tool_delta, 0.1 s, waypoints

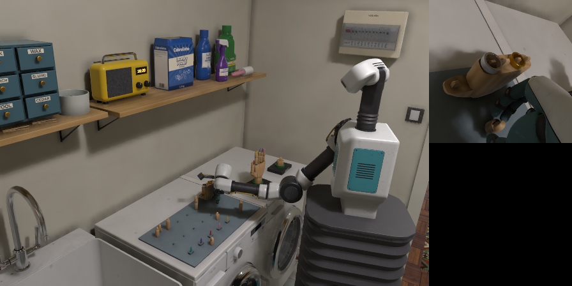R 40 876 1535, 1 100 0, -6 0 100, 22, tips 15 29 124, 24 65 126, 6 66 125, -10 40 66, -21 39 59. Base. Camera 1761, 1 35 94, 100 -3 0

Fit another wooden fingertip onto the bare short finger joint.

R500500508501500500487t500506500i500491500m500494500r500500500l500500500 B499500500
